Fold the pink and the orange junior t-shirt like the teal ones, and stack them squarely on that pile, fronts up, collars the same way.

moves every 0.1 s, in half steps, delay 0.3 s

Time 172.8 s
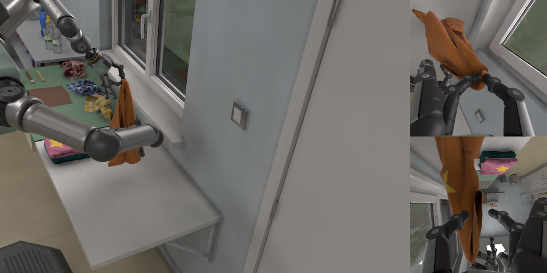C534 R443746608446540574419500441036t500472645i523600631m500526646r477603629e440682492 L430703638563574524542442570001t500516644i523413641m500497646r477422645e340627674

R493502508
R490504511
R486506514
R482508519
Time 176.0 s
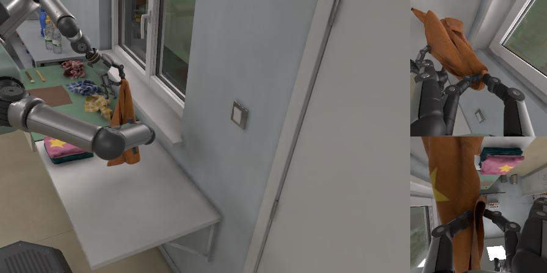C534 R434752620446541574419500441014t500482645i523600632m500514647r477603629e443687501 L430703638563574524542442570001t500516644i523413641m500497646r477422645e340627674

Rt500504500m500495500
Rt500504500m500495500
Rt500504500m500495500
Rt500504500m500495500
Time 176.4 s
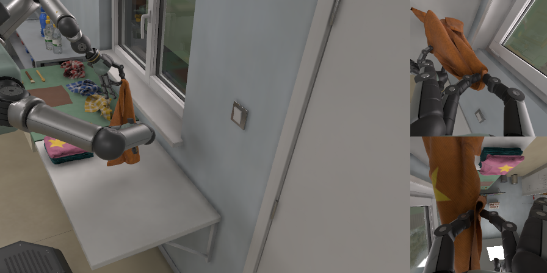C534 R434752620446541574419500441004t500487645i523600632m500509647r477603629e443687501 L430703638563574524542442570001t500516644i523413641m500497646r477422645e340627674

Rt500505500m500494499
Rt500506500m500494499
Rt500503499m500496498
Rt500513494i500501499m500479490r500497503
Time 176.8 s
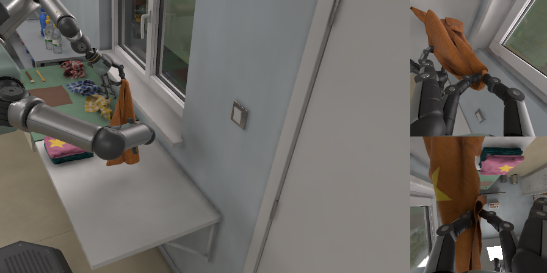C534 R434752620446541574419500441000t500488645i523600632m500506648r477603629e443687501 L430703638563574524542442570001t500516644i523413641m500497646r477422645e340627674

Rt500523487i500498501m500466478r500494505
Rt500528483i500495504m500458470r500494505
Ri500494505r500494505
Ri500495503r500494505
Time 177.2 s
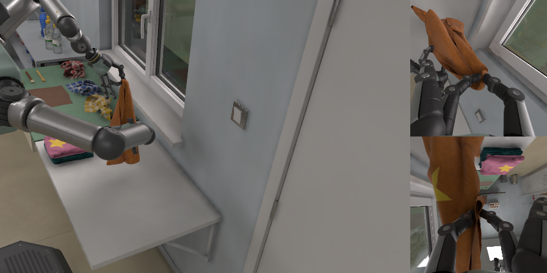C534 R434752620446541574419500441000t500489646i523599632m500506648r477602630e443687501 L430703638563574524542442570001t500516644i523413641m500497646r477422645e340627674

Ri500497502r500494505
Ri500498502r500493505
Ri500495503
Ri500496502
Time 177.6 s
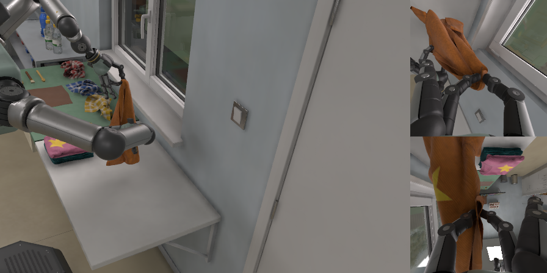C534 R434752620446541574419500441000t500490646i523592638m500506648r477596635e443687501 L430703638563574524542442570001t500516644i523413641m500497646r477422645e340627674

Ri500499501r500497502
Rr500496502
hold
hold
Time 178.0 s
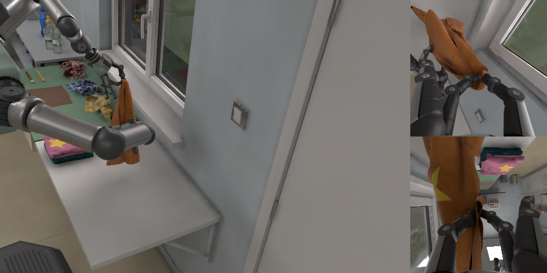C534 R434752620446541574419500441000t500490646i523585642m500506648r477589640e443687501 L430703638563574524542442570001t500516644i523413641m500497646r477422645e340627674

Rr500497502
Rr500496502
hold
Rr500499501
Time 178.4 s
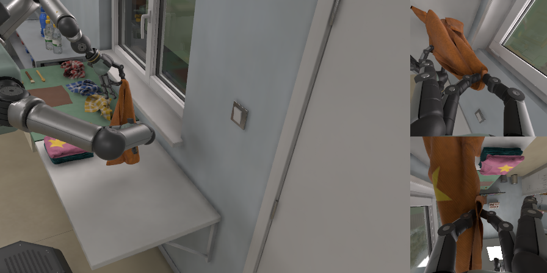C534 R434752620446541574419500441000t500490646i523587641m500506648r477585642e443687501 L430703638563574524542442570001t500516644i523413641m500497646r477422645e340627674

Rr500498501
Rr500499500
Rr500501499
Rr500500499
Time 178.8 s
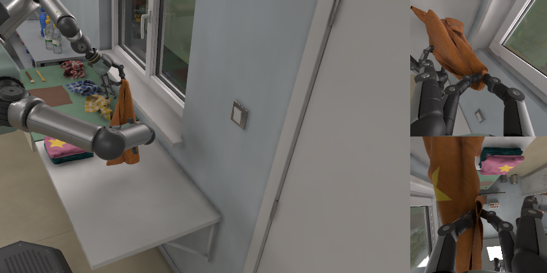C534 R434752620446541574419500441000t500490646i523587641m500506648r477582644e443687501 L430703638563574524542442570001t500516644i523413641m500497646r477422645e340627674

Rr500498501
hold
R496498499r500497501 L496498500502500501500
R500496494501502496500 L496498500504502501500
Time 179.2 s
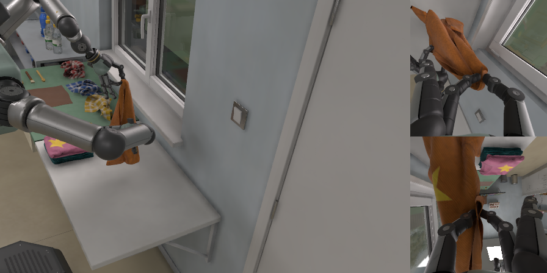C534 R434752620446541574419500441000t500490646i523587641m500506648r477581644e443687501 L430703638563574524542442570001t500516644i523413641m500497646r477422645e340627674

R505494487501506492500 L497498501504502501500
R509490480503508486500e491484473 L496498500506502502500
R514486473503510480500 L496498499508504503500
R518478468501514475500 L496498499509506503500
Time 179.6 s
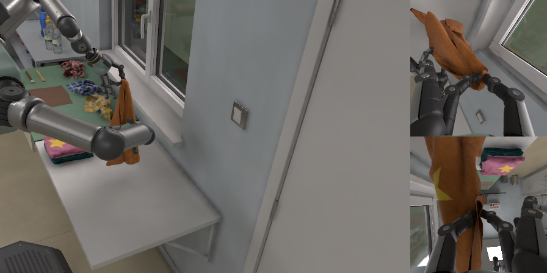C534 R435752620448541575418502442000t500490646i523587641m500506648r477577645e442687500 L430703638562574524543442569001t500516644i523413641m500497646r477422645e341627674

R519472465498516471500 L496498500511506504500
R520468463494514470500 L495496502511506504500
R520466463490514469500 L496498500509506503500
R521464465488514470500 L496498500508504503500
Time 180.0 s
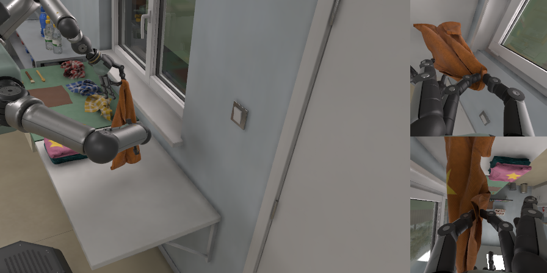C534 R439749613462548579415516450000t500489646i523587641m500506648r477577645e439683491 L430703638561575527547439564001t500516644i523413641m500497646r477422645e342626672

R521462467487514472500 L496498500508504503500
R518460468487514472500 L494498500508504503500e500488487
R517458472487514472500 L492500497506504502500e497484484
R514456473487514472500 L493498495506506502500e496482482
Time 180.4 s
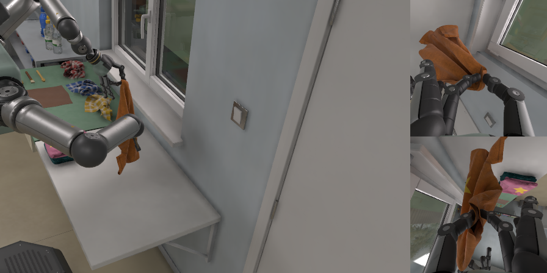C534 R445742605483560578415532457000t500490646i523587641m500506648r477577645e433679480 L430703638560574530551436558001t500516644i523413641m500497646r477422645e343625670

R513456475487514472500 L494498500506506502500e497486484
R513454477487516472500 L494498500506504502500
R511452481487516472500 L494498500505504504500
R510452484484516473500 L494498500507506505500
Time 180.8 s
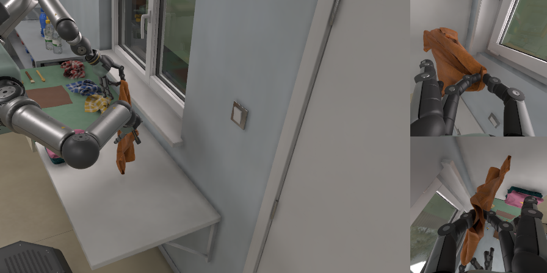C534 R449733599504568573419545462000t500490646i523587641m500506648r477577645e428676474 L430703638560574531554434553001t500516644i523413641m500497646r477422645e342621667

R509450488484516473500 L494498500508506503500
R506448489482516474500 L494500500508504503500
R504446489479516477500 L494500498508504503500
R505446493476514478500e529430566 L494502498507506505500
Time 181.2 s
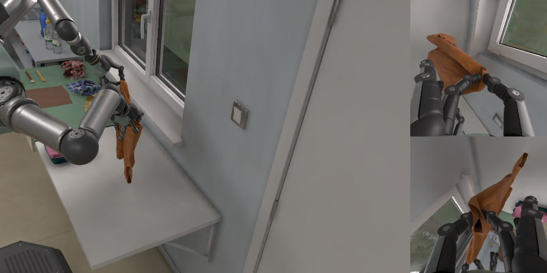C534 R453723594527572564426558466000t500490646i523587641m500506648r477577645e428672474 L429703638559574532558434547001t500516644i523413641m500497646r477422645e342620665

R504448495475514480500e522416572 L494502498505506504500
R501452498479514482500e512414571 L496500500506504502500
R498460499481512487500e503424561 L494500500506502502500
R498470499486510491500e497440548 L494500498504502501500
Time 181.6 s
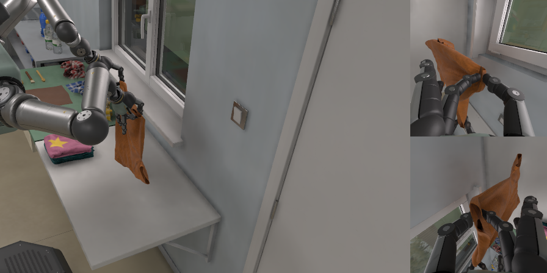C534 R455712592546574549433565464000t500490646i523587641m500506648r477577645e433662484 L429704637558574534562433542000t500516644i523413641m500497646r477422645e343619663

R498478499490506492500e496456535 L497500497502502501500
Re498476518 L496500499
R496496499498502499500
hold
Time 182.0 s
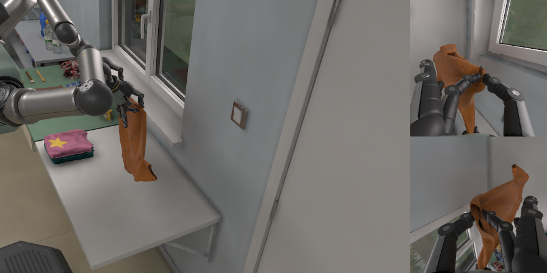C534 R456705591556575536436567462000t500490645i523587641m500506648r477577645e434645496 L428704637557574535563433538000t500515644i523413641m500497646r477422645e343619661

hold
hold
hold
R495498502
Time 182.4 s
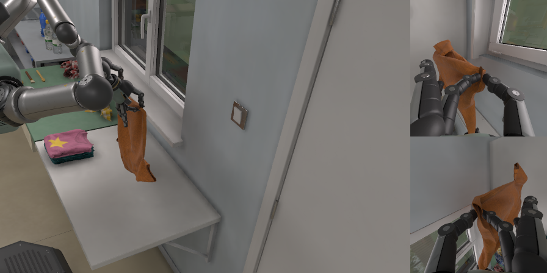C534 R456704591557575534436566462000t500490645i523587641m500506648r477577645e434642498 L428704637557574535564433538000t500515644i523413641m500497646r477422645e343619661

L495498502
hold
hold
hold
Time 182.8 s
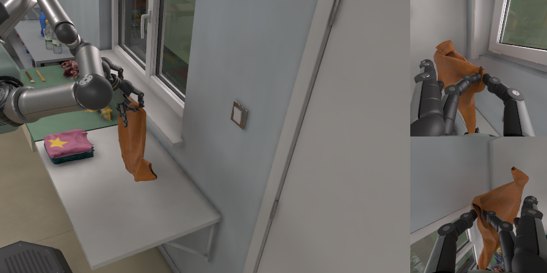C534 R456704591557575534436566461000t500490645i523587641m500506648r477577645e434642498 L428704637557574535564433538000t500515644i523413641m500497646r477422645e343619661

R496498500
hold
hold
hold
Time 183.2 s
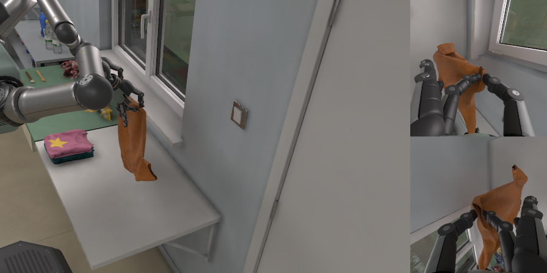C534 R456704591557575534436566461000t500490645i523587641m500506648r477577645e434642498 L428704637557574535564433538000t500515644i523413641m500497646r477422645e343619662

hold
hold
hold
hold
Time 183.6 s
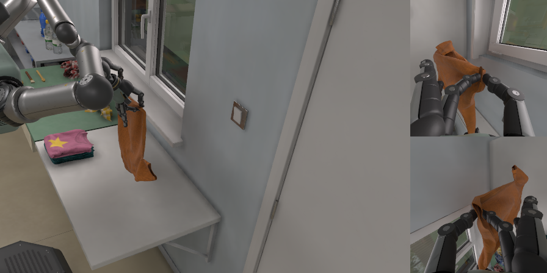C534 R456704591557575534436566461000t500490645i523587641m500506648r477577645e434642499 L428704637557574535564433538000t500515644i523413641m500497646r477422645e343619662

hold
hold
hold
hold
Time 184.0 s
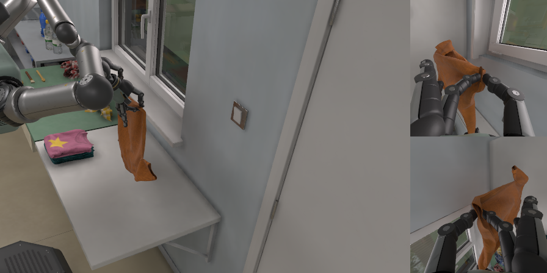C534 R456704591557575534436566461000t500490645i523587641m500506648r477577645e434642499 L428704637557574535564433538000t500515644i523413641m500497646r477422645e343619662

hold
hold
hold
hold
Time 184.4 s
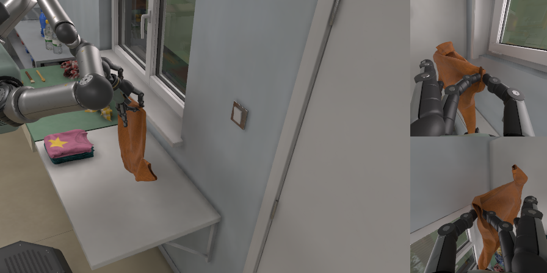C534 R456704591557575534436566461000t500490645i523587641m500506648r477577645e434642499 L428704637557574535564433538000t500515644i523413641m500497646r477422645e343619662

hold
hold
hold
hold
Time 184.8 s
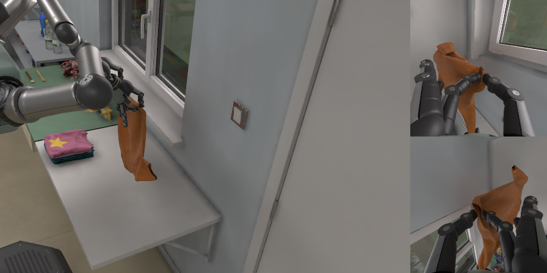C534 R456704591557575534436566461000t500490645i523587641m500506648r477577645e434642499 L428704637557574535564433538000t500515644i523413641m500497646r477422645e343619662

hold
hold
hold
hold
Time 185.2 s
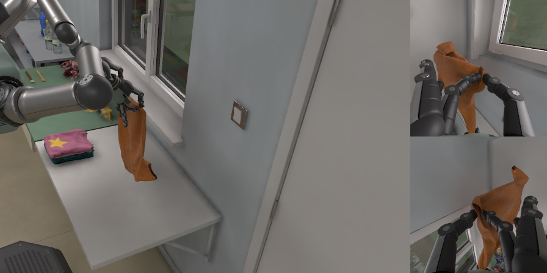C534 R456704591557575534436566461000t500490645i523587641m500506648r477577645e434642499 L428704637557574535564433538000t500515644i523413641m500497646r477422645e343619662

hold
hold
R498498499 L495498502
R500498496 L494498504
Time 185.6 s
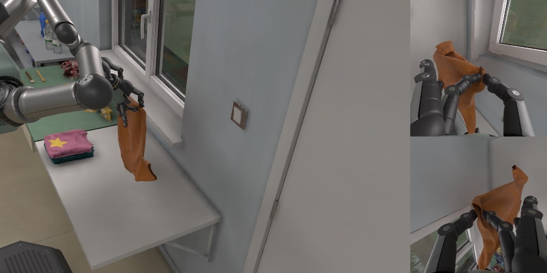C534 R456704591557575534436566461000t500490645i523587641m500506648r477577645e434642499 L428704637557574535564433538000t500515644i523413641m500497646r477422645e343619662

R500498494e493496491 L492498505
R500496494e491490490 L491498507
R498496493e491492490 L491496507
R498498493e493496491 L493498508
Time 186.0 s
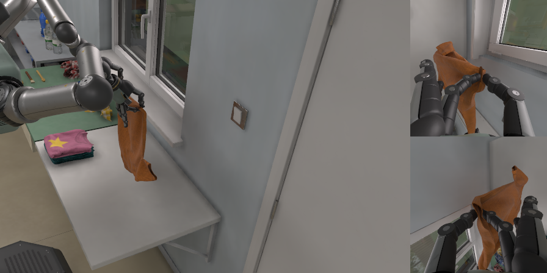C534 R456704591557575534436566461000t500490645i523587641m500506648r477577645e434642498 L428704638557574535564433538000t500515644i523413641m500497646r477422645e343619662

R500498494e495496492 L493498508
R502496494e495496492 L493498508
R502498494e495496492 L491500507
R500498494e493496491 L491500507
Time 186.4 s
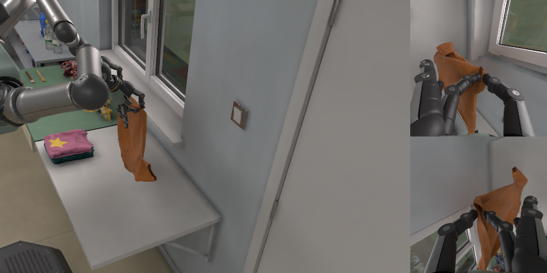C534 R457704589557575534436567461000t500490645i523587641m500506648r477577645e432640495 L427704639557574535564433538000t500515644i523413641m500497646r477422645e342619663

R500498494e493494491 L493496508
R500498494e495496492 L493498508
R500498494e496500492 L493498508
R501498492e498504493 L493498508
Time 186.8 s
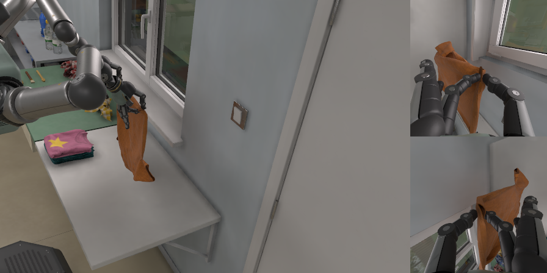C534 R458704588557575534436566461000t500490645i523587641m500506648r477577645e430639493 L426704641557574535564433538000t500515644i523413641m500497646r477422645e341619665

R501498492e499506491 L491498507
R500498494 L491498507
R500498494 L491498507
R501496492 L492498510
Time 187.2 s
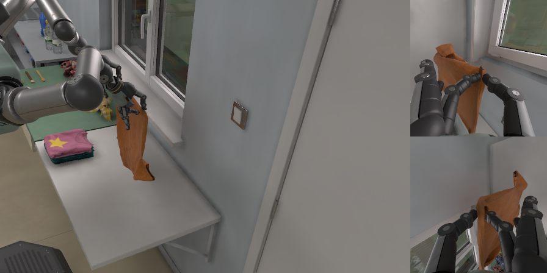C534 R459704586557575534436566461000t500490645i523587641m500506648r477577645e429639491 L425704642557574535564433538000t500515644i523413641m500497646r477422645e339619666

R495498502 L498498499
hold
hold
L495500502
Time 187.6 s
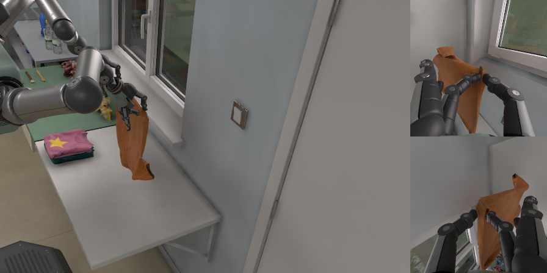C534 R460704585557575534436566461000t500490645i523587641m500506648r477577645e428640490 L424704643558574535564433538000t500515644i523413641m500497646r477422645e338619667

hold
hold
hold
hold
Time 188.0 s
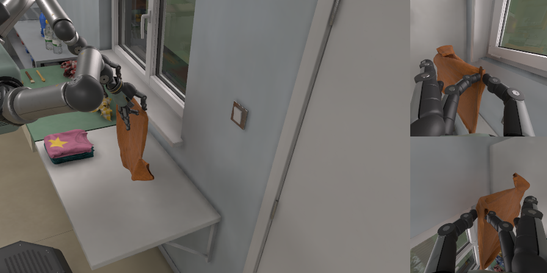C534 R459704586557575534436566461000t500490645i523587641m500506648r477577645e429639491 L425704643557574535564433538000t500515644i523413641m500497646r477422645e339619667

hold
hold
hold
hold
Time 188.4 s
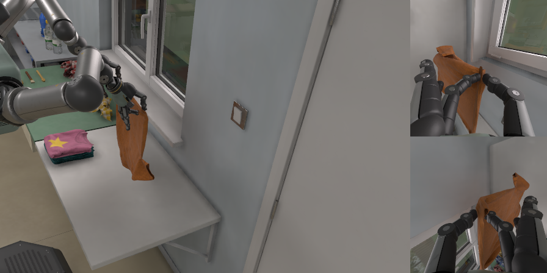C534 R459704586557575534436566461000t500490645i523587641m500506648r477577645e429639491 L425704643557574535564433538000t500515644i523413641m500497646r477422645e339619667

hold
hold
hold
hold
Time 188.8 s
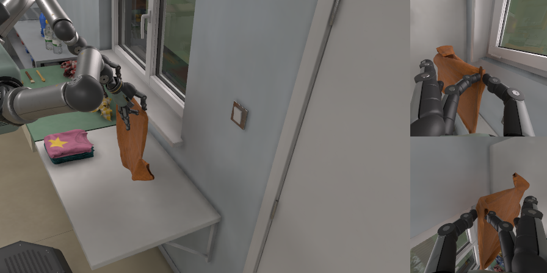C534 R459704586557575534436566461000t500490645i523587641m500506648r477577645e429639491 L425704643557574535564433538000t500515644i523413641m500497646r477422645e339619667

hold
hold
hold
hold
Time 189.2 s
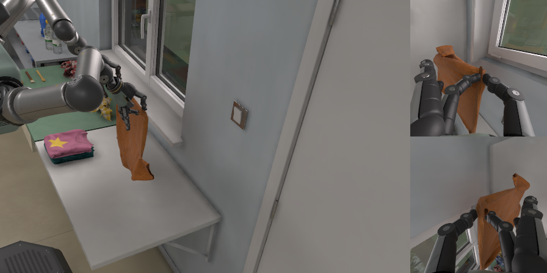C534 R459704586557575534436566461000t500490645i523587641m500506648r477577645e429639491 L425704643557574535564433538000t500515644i523413641m500497646r477422645e339619667

hold
R489498500500504500500 L497498508499504502500
R478498502499510502500 L498498516499510502500
R466496506499516502500e492450546 L499498525497516501500
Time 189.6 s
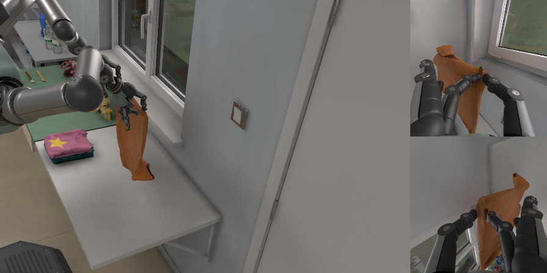C534 R459704586557575534436566461000t500490645i523587641m500506648r477577645e429639491 L425704643557574535564433538000t500515644i523413641m500497646r477422645e339619667

R457496507497520501500e480430561 L499498532497520503500
R445496510496526505500e471418579 L501496537497526508500
R438496511497532508500e460414592 L504496536497532508500
R436498511497534509500e456424595 L506496534497534508500
